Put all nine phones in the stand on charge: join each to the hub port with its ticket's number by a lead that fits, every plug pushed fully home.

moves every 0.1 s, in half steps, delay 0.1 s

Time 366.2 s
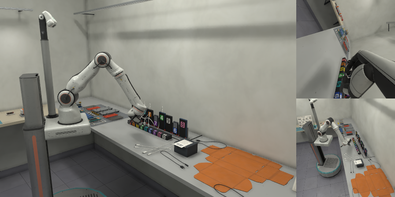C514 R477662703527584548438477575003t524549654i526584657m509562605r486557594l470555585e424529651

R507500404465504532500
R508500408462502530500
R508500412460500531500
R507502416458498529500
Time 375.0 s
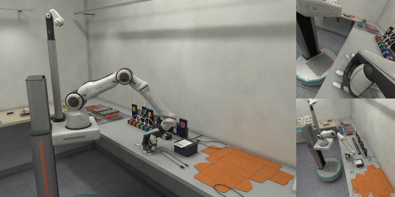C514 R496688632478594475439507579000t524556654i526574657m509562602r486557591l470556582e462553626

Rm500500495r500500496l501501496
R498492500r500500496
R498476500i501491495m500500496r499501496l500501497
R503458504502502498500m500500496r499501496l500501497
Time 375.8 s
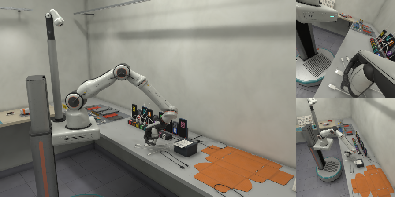C514 R501675636480595477443508582000t524556655i527574657m509562591r486558581l469558574e458546626

R565432551510518488500m500501499r499502499l500501499
R565438551512516488500
R567436550512516488500
R565434551514518488500r500502499
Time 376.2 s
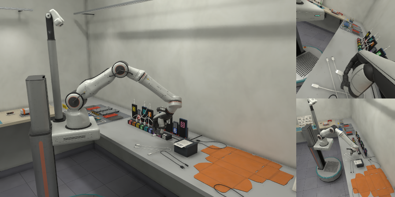C514 R516661647487598487454506589000t524556655i527574657m509564589r485560580l469560572e456542628

R560430547517516489500
R558424544517516489500
R553418538517514489500
R548410533517512491500
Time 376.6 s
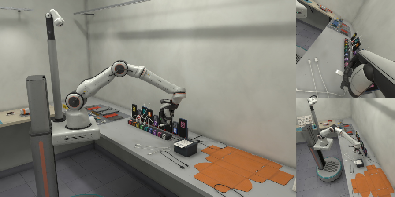C514 R530645658494600499466499594000t524556655i527574657m509564589r486561579l469560572e455541628

R537404527519510491500
R530400522519510491500
R521394515517506493500
R514394510515502494500
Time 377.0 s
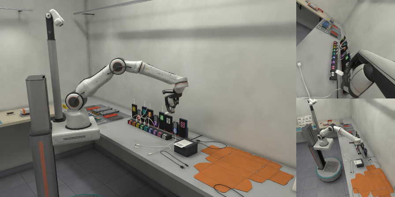C514 R538624665501599512472489595000t524556655i527574657m509564589r486561579l469560572e452537627

R509394505515500492500
R504392501515498492500
R502390500513494490500
R500392500510490488500
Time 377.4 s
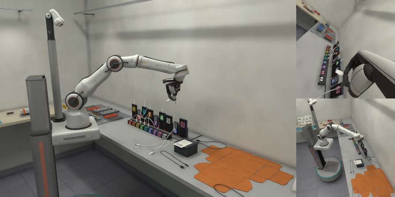C514 R541600667507597522471481594000t524556655i527574657m509564589r486561579l469560572e448533625

R498392500510488486500
R496392501508486485500
R494392499505482481500
R492394499502478477500
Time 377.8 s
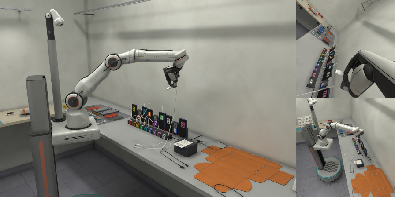C514 R542576668517594530459479589000t524556655i527574657m509564589r486561579l469560572e446530625

R492400499500478474500
R492408499496478472500
R492422499494480475500
R494440499495484479500
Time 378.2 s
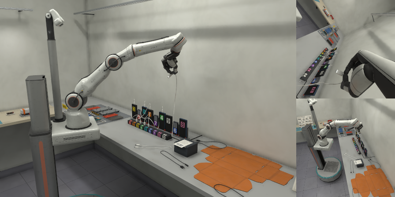C514 R541555668531590532442490581000t524556655i527574657m509564589r486561579l469560572e447531625

R496462499496488485500
R496476501498492490500
R496488501499496494500
R496494501
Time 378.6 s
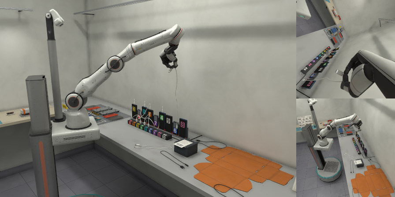C514 R542547668538587533436499577000t524556655i527574657m509564589r486561579l469560572e449533626

hold
hold
hold
hold
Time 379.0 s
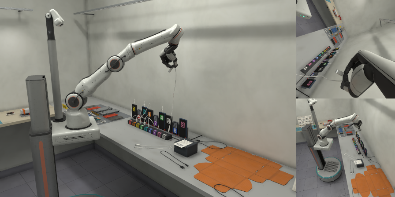C514 R542546668538586533435500576000t524556655i527574657m509564589r486561579l469560572e449533626

hold
hold
hold
hold
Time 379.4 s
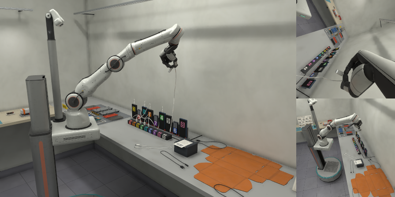C514 R542546668538586533435500576000t524556655i527574657m509564589r486561579l469560572e449533626

hold
hold
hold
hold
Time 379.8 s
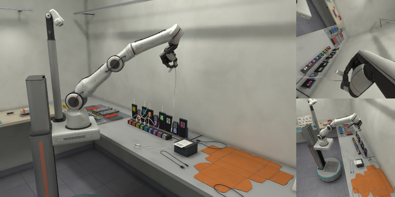C514 R542546668538586533435500576000t524556655i527574657m509564589r486561579l469560572e449533626

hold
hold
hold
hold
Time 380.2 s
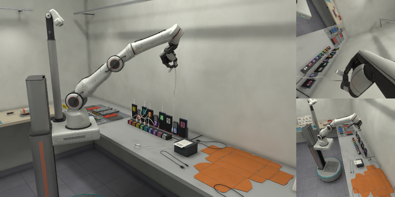C514 R542546668538586533435500576000t524556655i527574657m509564589r486561579l469560572e449533626

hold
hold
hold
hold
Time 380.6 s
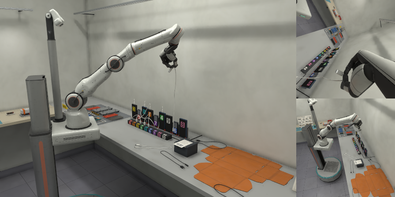C514 R542546668538586533435500576000t524556655i527574657m509564589r486561579l469560572e449533626

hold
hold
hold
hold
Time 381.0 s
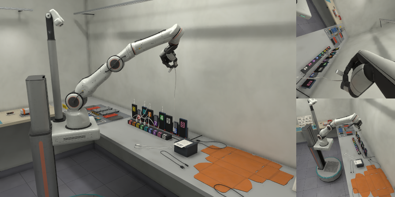C514 R542546668538586533435500576000t524556655i527574657m509564589r486561579l469560572e449533626

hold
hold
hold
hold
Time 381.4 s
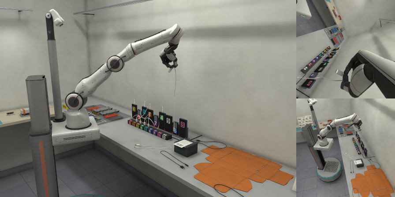C514 R542546668538586533435500576000t524556655i527574657m509564589r486561579l469560572e449533626

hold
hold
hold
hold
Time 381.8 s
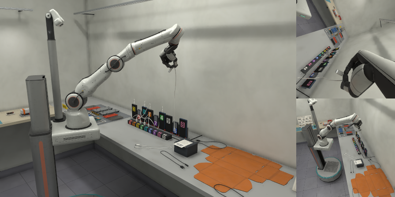C514 R542546668538586533435500576000t524556655i527574657m509564589r486561579l469560572e449533626

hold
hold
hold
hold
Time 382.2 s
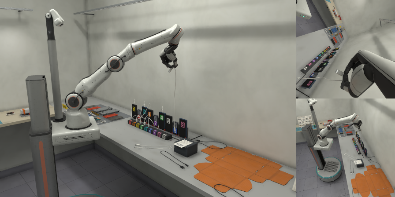C514 R542546668538586533435500576000t524556655i527574657m509564589r486561579l469560572e449533626

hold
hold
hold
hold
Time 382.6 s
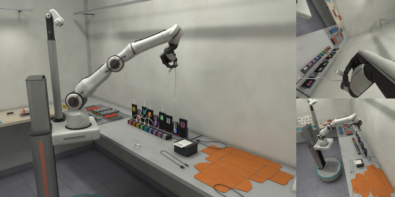C514 R542546668538586533435500576000t524556655i527574657m509564589r486561579l469560572e449533626

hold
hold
R490498500500500502500
R482498501501500504500
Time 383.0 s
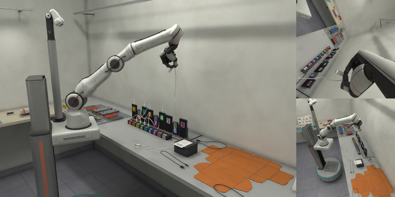C514 R541546668538587533435499576000t524556655i527574657m509564589r486561579l469560572e449533626

R472498502501500508500
R464498504504502510500
R454502503504504512500
R446504502504504512500
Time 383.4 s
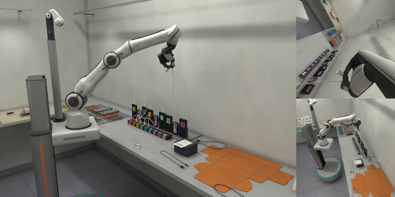C514 R535547669533588534436494577000t524556655i527574657m509564589r486561579l469560572e444527626

R443510501504506512500
R443520501504506514500
R446536504504506512500
R450548514502506510500
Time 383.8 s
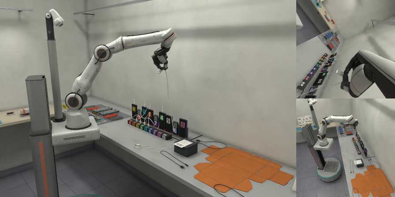C514 R523550669527590535441486579000t524556655i527574657m509564589r486561579l469560572e430517626

R436546532501500506500
R419534549500492500500
R402522548497490496500
R392516535497492494500
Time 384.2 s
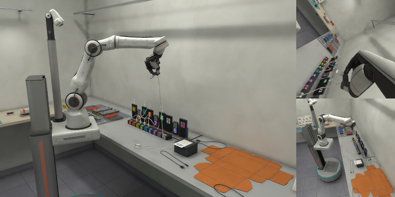C514 R508560677524590536440485579000t524556655i527574657m509564589r486561579l469560572e416509628

R389510517497494492500
R385510504496494490500
R388510495496494488500
R393510489496494488500
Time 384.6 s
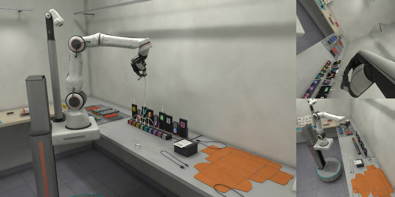C514 R485563681530589534436492577000t524556655i527574657m509564589r486561579l469560572e391503628

R411508486496496490500
R433506486499498492500
R454504489499498494500
R468502491497498496500
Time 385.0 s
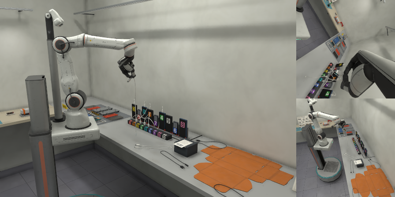C514 R467565678537587533434499576000t524556655i527574657m509564589r486561579l469560572e368504626

R485500494
hold
R502500500500500502500
hold
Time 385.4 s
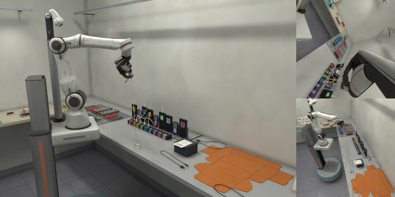C514 R464565678538587533434501575000t524556655i527574657m509564589r486561579l469560572e362505626

hold
hold
R506516499504502501500
R512538502510504500500
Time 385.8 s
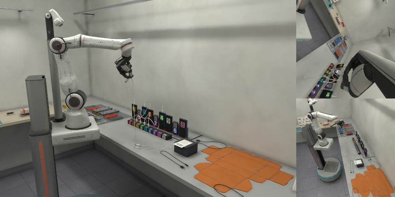C514 R465566678538587533434500575000t524556655i527574657m509564589r486561579l469560572e363505626

R523564506516504499500
R532578511520506499500
R545598517522508497500
R556608523521508493500
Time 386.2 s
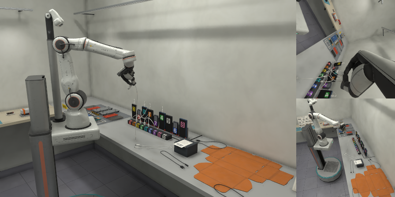C514 R470580680539582542437490577000t524556655i527574657m509564589r486561579l469560572e368504627

R567612528519508489500
R576604533514506484500
R581602538509504480500
R581598540506504477500
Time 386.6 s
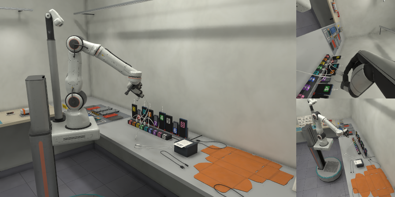C514 R486604688547573550440485578000t524556655i527574657m509564589r486561579l469560572e389503627

R580596542502502473500
R577598540498500472500
R575602541494498473500
R571606539489498471500
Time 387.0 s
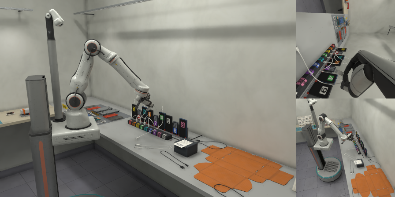C514 R504625697559563550438496578000t524556655i527574657m509564589r486561579l469560572e413508631

R568608534487496472500
R566610522488496474500
R567604502488496478500
R568598481491498481500
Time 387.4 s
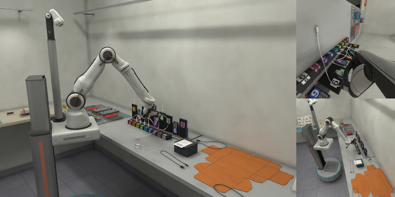C514 R520649703569555547436514576000t524556655i527574657m509564589r486561579l469560572e434520637

R562576468494498489500
R549556464
R534536474
R519522489
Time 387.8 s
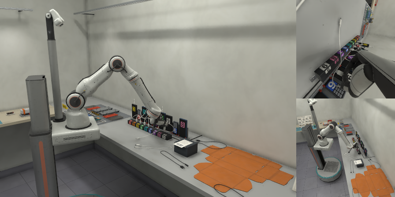C514 R532665696571552547436521574000t524556655i527574657m509564589r486561579l469560572e449534637

R510510496
R504504497
hold
R500498500
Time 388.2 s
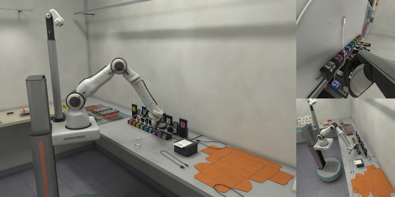C514 R534667696571552547436521574000t524556655i527574657m509564589r486561579l469560572e452537636

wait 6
R500496498
hold
hold
hold
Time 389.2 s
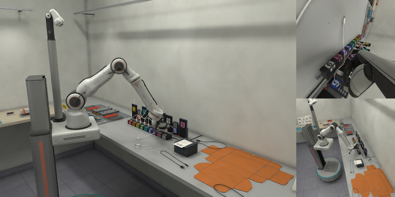C514 R535667696571552546436521574000t524556655i527574657m509564589r486561579l469560572e452537636

R500502502504500497500
R505504503505500495500
R507506503507500493500
R506504501507500493500
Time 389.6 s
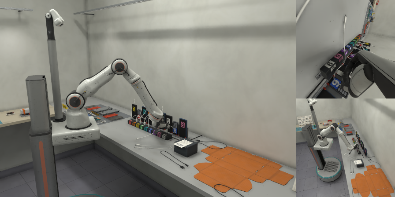C514 R536668696573550548437521575000t524556655i527574657m509564589r486561579l469560572e453539636

R502506502
R503504504
R501506506
R501506506
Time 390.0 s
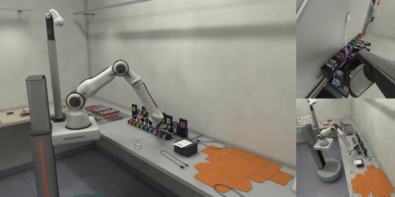C514 R537669697574547549437520575000t524556655i527574657m509564589r486561579l469560572e455541636

R501504504
R500500502
R498500502
R498500502502498498500
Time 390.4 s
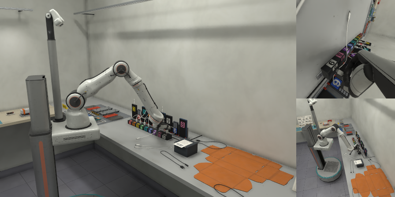C514 R537670698574547549437520575000t525556655i527574657m509564589r486561579l469560572e455542637

R493502495513496490500
R490504485523492480500
R489506480527492476500
R489508480527492478500
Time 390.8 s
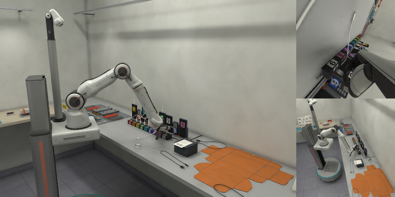C514 R536669697576534556436519575000t524556655i527574657m509564589r486561579l469560572e458546634

R493508483525496492500
R500508486522498511500
R504506489521500519500
R503506491519500517500
